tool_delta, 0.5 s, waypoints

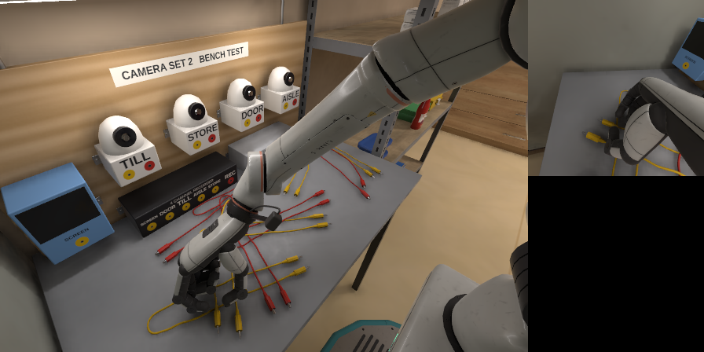R -96 526 229, 11 90 -43, -97 1 -24, 11, tips 24 43 155, 25 89 157, 9 62 106, -14 57 94, -30 56 85. Base. Camera 1344, 0 63 78, 100 0 0

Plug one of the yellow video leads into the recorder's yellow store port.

R500503526500500500501t500500500i500500500m500500500r500500500l500500500 B500500500
